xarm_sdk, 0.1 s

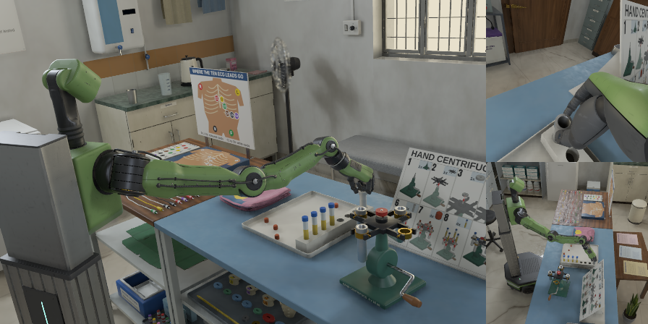R 639 -640 104, 34 5 -94, 13 -99 0, 14, tips 15 26 125, 15 67 126, 6 44 74, -10 40 66. Base. Camera -878 -1057 791, 82 47 -33, 46 -88 -10
arm.set_servo_cartesian([639.4, -640.2, 104.4, -179.9, -19.9, 7.6])
arm.set_gripper_position(128)
arm.move_thumb(15.1, 26.1, 124.6)
arm.move_index(15.3, 67.4, 125.7)
arm.move_middle(6.5, 43.7, 73.9)
arm.move_ring(-10.0, 39.9, 65.6)
base.move(0.0, 0.0, 0.0)

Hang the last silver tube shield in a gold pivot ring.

arm.set_servo_cartesian([639.6, -640.4, 104.3, -179.9, -19.8, 7.6])
arm.set_gripper_position(0)
arm.move_thumb(16.1, 37.1, 121.6)
arm.move_index(17.3, 55.4, 122.7)
arm.move_middle(6.5, 43.6, 70.9)
arm.move_ring(-9.9, 39.9, 62.6)
